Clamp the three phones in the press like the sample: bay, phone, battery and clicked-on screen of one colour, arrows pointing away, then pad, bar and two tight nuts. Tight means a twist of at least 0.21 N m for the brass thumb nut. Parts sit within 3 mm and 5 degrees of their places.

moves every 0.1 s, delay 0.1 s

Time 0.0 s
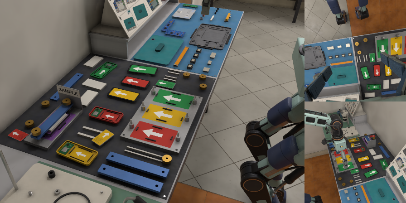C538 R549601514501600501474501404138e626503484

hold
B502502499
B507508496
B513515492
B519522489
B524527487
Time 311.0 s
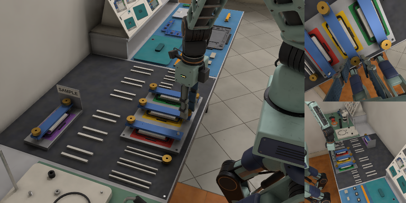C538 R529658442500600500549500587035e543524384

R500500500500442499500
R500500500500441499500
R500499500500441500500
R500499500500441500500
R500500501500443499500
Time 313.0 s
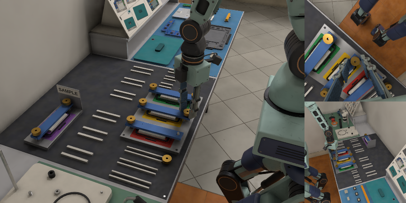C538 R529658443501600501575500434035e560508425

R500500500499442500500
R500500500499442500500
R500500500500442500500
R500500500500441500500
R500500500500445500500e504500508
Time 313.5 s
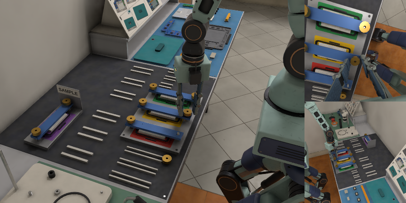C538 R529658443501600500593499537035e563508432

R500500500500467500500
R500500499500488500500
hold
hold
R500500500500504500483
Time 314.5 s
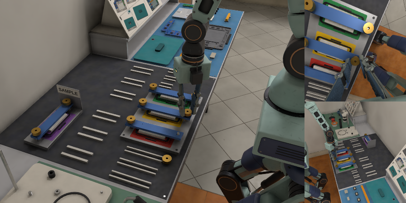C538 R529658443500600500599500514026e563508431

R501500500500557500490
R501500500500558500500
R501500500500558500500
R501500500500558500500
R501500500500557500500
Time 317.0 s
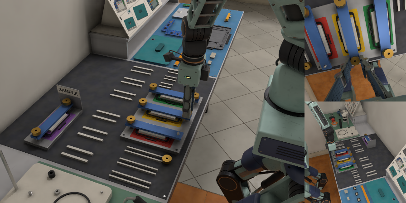C538 R529658442500600500535500594027e544521387

hold
hold
hold
R500501500500514500500e496508491
R500501500500528500500
R500501500501533500500
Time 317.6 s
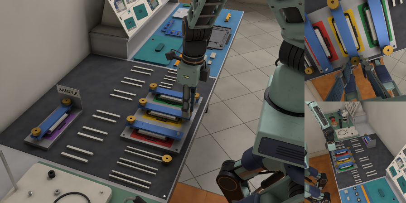C538 R529658442500600500549500587027e543522386

R500501500500531500500
R500501500500519500500
hold
hold
R500500500500502500514
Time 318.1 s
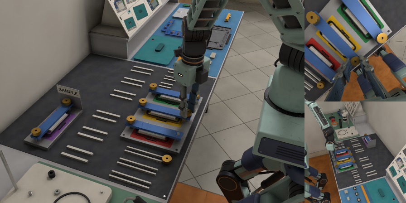C538 R529658442500600500575500566026e541526381

R500500500500502500511
R501500500
hold
hold
hold
R499490498500493500500
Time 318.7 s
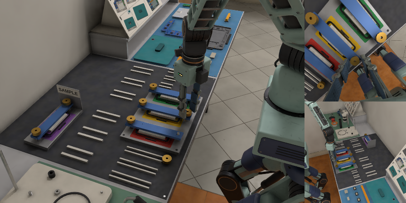C538 R529658442500600500576500564037e541526381

R498480496500483500500
R495482488500467500500
R491491481500453500500
R489497477500446500500
R489500476500445500500
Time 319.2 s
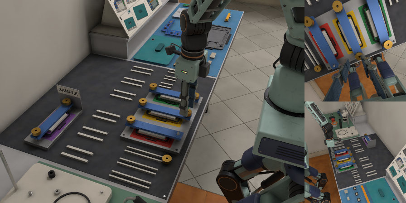C538 R527652437500600500540500592037e552519381

R490501476500446500500
R490502476500445500500
R490502476500445500500
R490503477499446500500e504495509
R490503476499446500500e501496508
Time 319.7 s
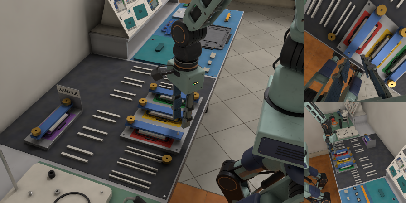C538 R521653424500600501441500581037e560512388

R490503477499446500500e500497508
R490504477499446500500e499498508
R490505476500445500500e497499507
R491505477500446501500e496500506
R491506476499445501500
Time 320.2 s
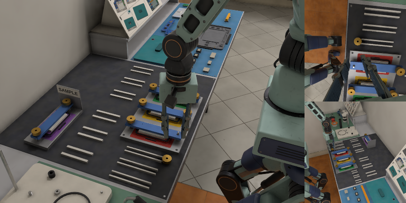C538 R516655412501600500400501491037e559512391

R490508478499446500500
R491510480500448500500
R494511485500456500500
R498510492499469500500
R499505497499485501500
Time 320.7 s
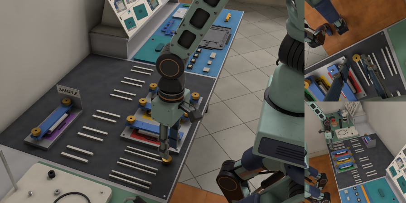C538 R511660401501600500451501413037e554514393

R500502500500495501500
hold
hold
R499508502
R498515503
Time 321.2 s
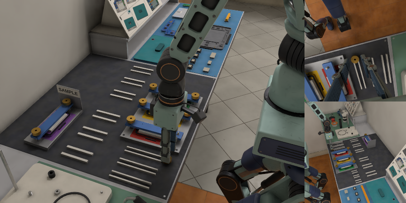C538 R511661400500600500464500407037e552514394

R498516502
R499512501
R500506500500500500500
R500502500
hold
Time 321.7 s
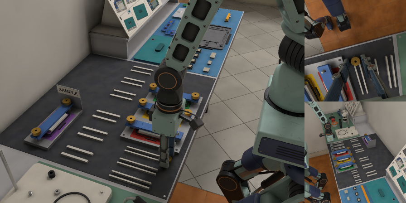C538 R510668401500600500464500407037e546518394

hold
R500500500500500500482
hold
hold
hold
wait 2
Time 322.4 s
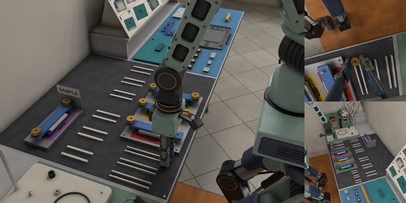C538 R510668401500600500464500407027e546518394

hold
hold
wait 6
R500490500500493500500
R501482502500483500500
R503482506500466500500
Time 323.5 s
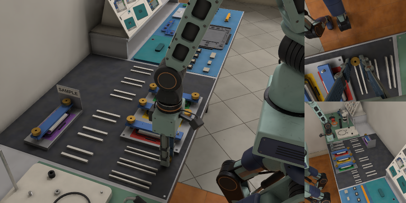C538 R510666401500600500468500405027e547517394

R504487509500451500500
R505490511500445500500e509492519
R505490511500443500500
R505491511501444500500
R505491512501443500500
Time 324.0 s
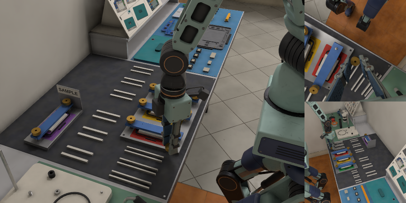C538 R513658406500600500560500420027e554511406

R506491512500443500500
R506492512500444500500
R506492512500444500500
R505492512500444499500
R505493512500444500500
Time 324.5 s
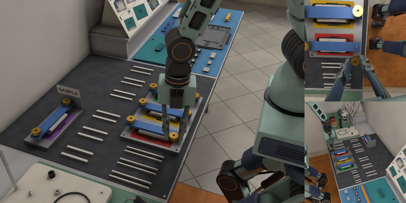C538 R516654412500600500600500503027e559508415

R506494512500444500500
R507497513500444500500e508498510
R506501512500446500500
R503505508500455500500
R501506503500467500500
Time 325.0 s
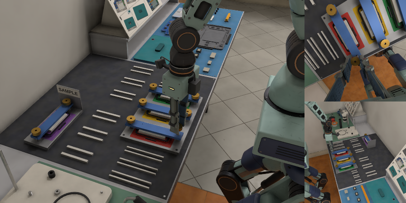C538 R519652419501600500548499588027e563507422

R500504500500483500500
hold
hold
R501502500500499500500
R502505501500498500500
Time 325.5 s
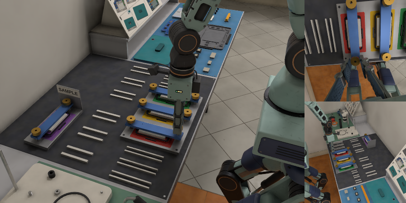C538 R519654420501600500519499598027e562508425

R501505501
R500504500
R500504500
R500504500
R500504500
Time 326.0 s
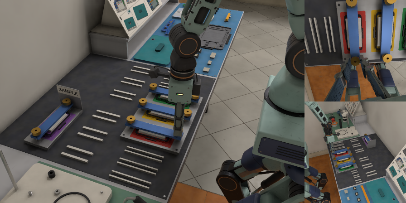C538 R520657420501600500517499599027e559509425

R500504500
R500503500
hold
hold
R500502500501524500500
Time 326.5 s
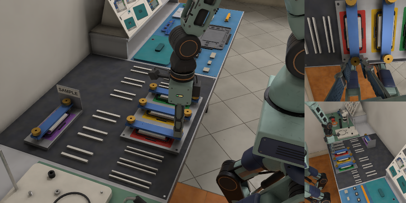C538 R520658420501600501517499599027e558509426

R500502500501549500500
R500502500500559500500
R500502500500558500500
R500502500501560500500
R500502500501559500500
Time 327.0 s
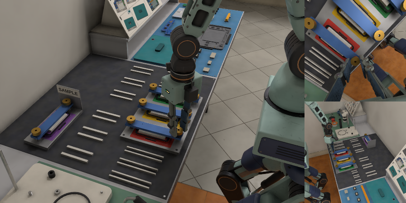C538 R520658420501600501592499538027e558509419

R500502500500559500500e497501483
R500502500500560500500
R500502500501560500500
R500502500501560500500
R500502500500559501500
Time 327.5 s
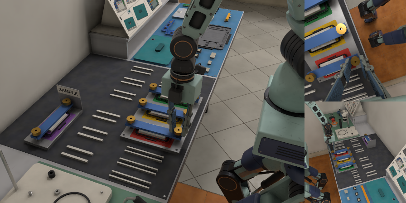C538 R520658420501600501583500444027e557509412

R500502500500559501500
R500502500501559500500
R500502500501560500500
R500502500500560501500
R500502500500558501500e496504481
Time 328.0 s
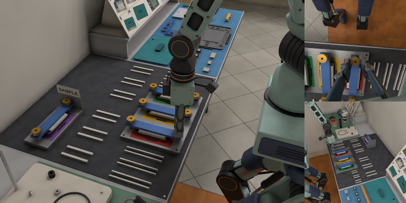C538 R520658420500600501477501403027e557510404

R500502500500560500500
R500502500501560500500
R500502500501559500500
R500502500500559500500
R500502500500560501500
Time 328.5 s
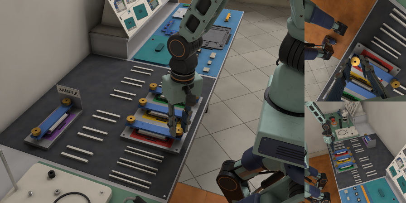C538 R520658420501600501403501477027e556512393

R500502500501559501500
R500502500501560501500e497511473
R500502500500559501500
R500502500500559501500
R500502500501560500500e497516470
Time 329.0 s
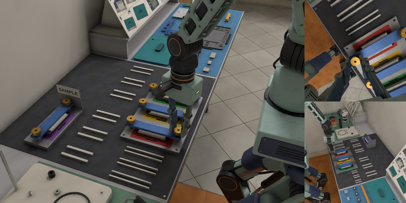C538 R520658420500600500427500569027e555516383

R500502500501560500500
R500502500501560501500
R500502500501560501500e497520471
R500502500501560501500
R500502500501560500500
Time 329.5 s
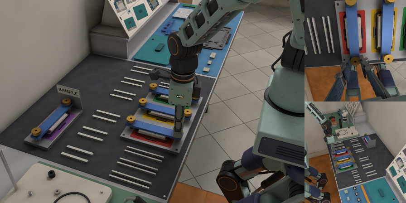C538 R520658419500600501529499596027e554524369

R500502500500554500500e497521477
R500502500500535500500
hold
R500502500500503500500
hold
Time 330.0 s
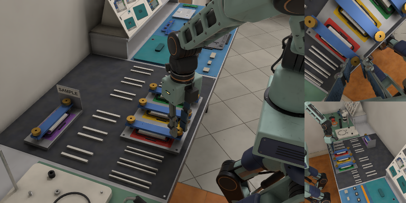C538 R520658419501600501580499560027e553532360

hold
R500502500500496500515
R500502500500489500508
R500501500500470500500
R500500500500452500500
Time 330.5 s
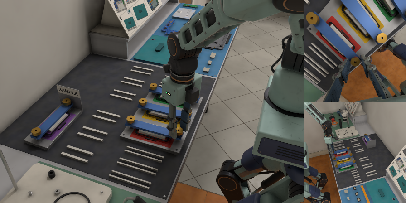C538 R520658420501600501566499575035e553530363

R500500500500443499500
R500500500500441499500e502483521
R500499499500442500500
R500499499500443500500
R500499500500441499500
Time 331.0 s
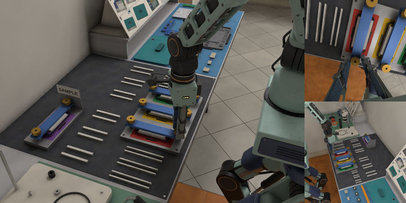C538 R520658419500600501474499597035e554522373

R500500500500442499500
R500500500500443499500
R500500500500443499500e501490522
R500500500499442499500
R500500500499442499500
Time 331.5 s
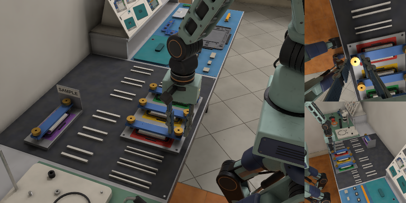C538 R520658420501600501402500521035e555515386

R500499501500442500500
R500499500500441500500e503494518
R500500500500441499500
R500500500500442499500
R500500500499441499500
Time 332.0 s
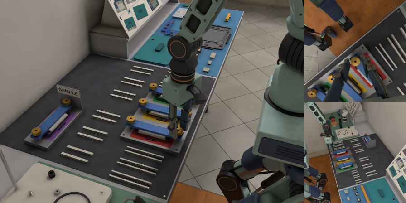C538 R520658420500600501447501415035e556511400

R500500500499443499500
R499500500500443500500
R500500500500443500500
R501500500500442499500e501499512
R500500500500441499500
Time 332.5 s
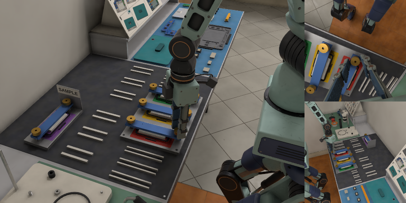C538 R520658420501600501550501413035e557509409

R500500499500441500500
R500500500499442500500
R500500500499443499500
R500500500500442500500
R500500500500442500500e501499510
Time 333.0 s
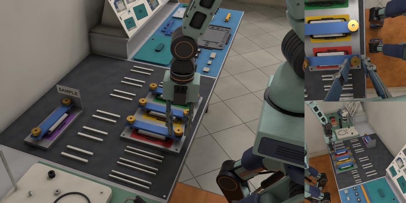C538 R520658420501600501600499505035e557509417

R500499500500441500500
R500500500500442500500
R501500500500446500500
R500500500500466500500
R500500500500489500500
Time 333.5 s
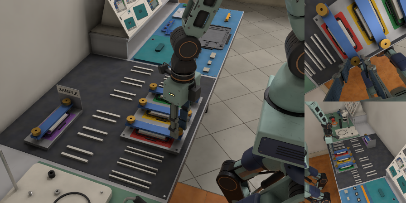C538 R520658420500600501556499583035e558509422

hold
hold
R500500500500504500483
R500500500500511500500
R499500500500530500500
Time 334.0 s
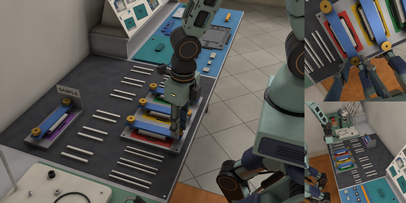C538 R520658420500600501559499581026e558509422

R499500500500549500500
R500500500500557500500
R500500500500557500500e499500484
R500500500500558500490
R500500500500560500500
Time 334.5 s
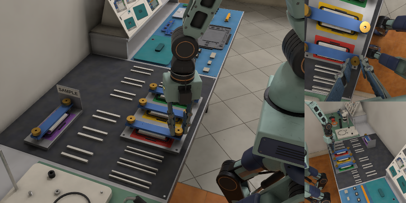C538 R520658420501600501600499504025e557509417

R500500500500559500500
R500500500501557500500
R500500500501558501500
R500500500501559501500
R500500500500558501500
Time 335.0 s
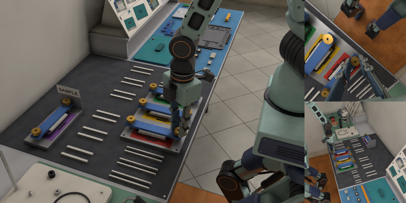C538 R520658420501600501539500408025e557509408

R500500500500560501500e498502481
R500500500501558500500
R500500500501557500500
R500500500501558501500
R500500500501558501500
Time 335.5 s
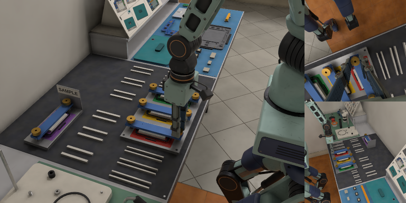C538 R520658420501600500443501418025e556511400

R500500500501558500500
R500500500500557500500
R500500500500558501500e499508477
R500501500501559501500
R500501500501558501500
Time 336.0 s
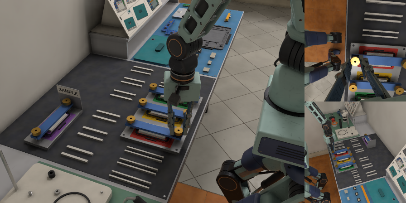C538 R520658420501600500403501524025e555515387

R500501500501559501500
R500501500501558501500
R500501500501558501500
R500501500501557501500e499516472
R500501500501557501500
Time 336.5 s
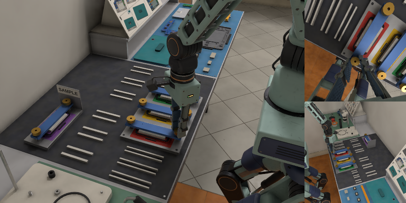C538 R520658420501600500478500598025e554521374

R500501500501559501500
R500501500501558501500
R500501500501558501500e498521474
R500501500501555500500
R500501500500535500500
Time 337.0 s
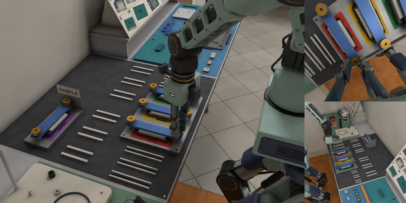C538 R520658419500600501570499572025e553529363

R500501500500511500500
hold
hold
R500501500501496500514
R500501500501489500510
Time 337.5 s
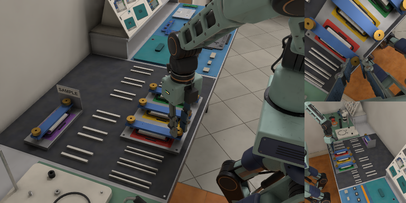C538 R520658419500600501582499557025e553532360

R500501500500470500500
R501500500500451499500
R501499500500443499500e502483520
R500499500500442499500
R500500501500441499500
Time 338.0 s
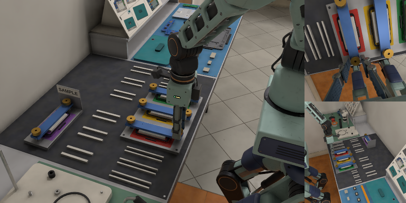C538 R520658419501600501522499598035e553526366

R500500501500442499500
R500500500500441500500
R500500500500442500500
R500500500500442499500e503489523
R500499499500441499500
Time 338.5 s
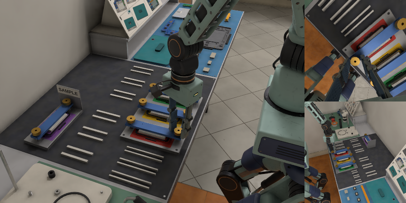C538 R520658420500600501423500564035e554517381

R500499500500442499500
R500500501500442499500
R500500500499443499500
R500500499499442499500e501494519
R500500500500442500500
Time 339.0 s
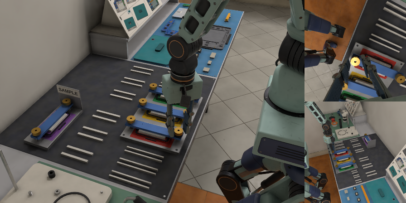C538 R520658420501600501413501451035e556512395

R500500500500441500500
R500499501500442499500
R500500500500442499500
R500500499500442499500
R500500500500443499500
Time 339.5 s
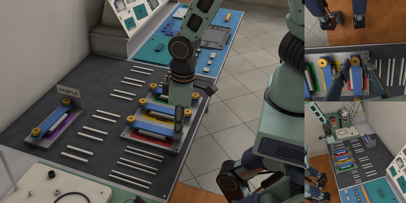C538 R520658420500600501493501400035e556510403

R500500500499442500500e501498513
R500500500499442500500
R500500500500442499500
R500500500500442500500
R500500500500443500500
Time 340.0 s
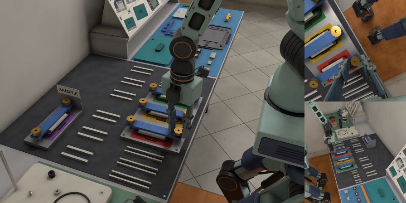C538 R520658420501600501591500458035e557509412

R500500500500441500500
R500500500500441500500
R500500500500442499500
R500499500500442499500
R500500500500448500500e501500510
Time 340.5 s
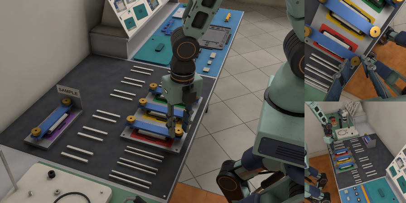C538 R520658420501600501585499553035e557509419

R500500500499466500500
hold
R500500500
hold
hold
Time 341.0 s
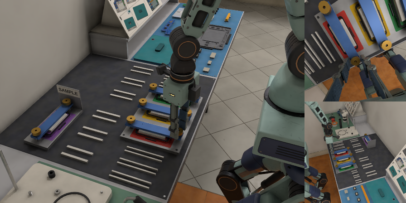C538 R520658420501600501557499582035e557509422

hold
R500500500500504500483
R500500500500511500500
R500500500500529500500
R500500500501547500500
R500500500501557500500
